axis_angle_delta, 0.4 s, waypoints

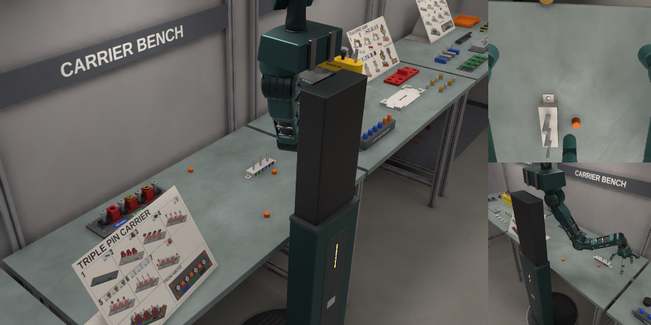R 336 -413 117, 0 0 -100, -91 42 0, 148, tips 0 -85 152, 72 42 153, -72 42 153. Base. Camera -882 1165 1174, 59 -62 -52, -73 -69 -1

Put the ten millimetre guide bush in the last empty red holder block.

position: 2.5 -6.3 -3.6; rotation: 0.04 0.01 -1.00 5.1; gripper: 11.8; thumb: 0.0 1.8 0.0; index: -1.5 -0.9 0.0; middle: 1.5 -0.9 0.0
base: 0.0 0.0 0.0
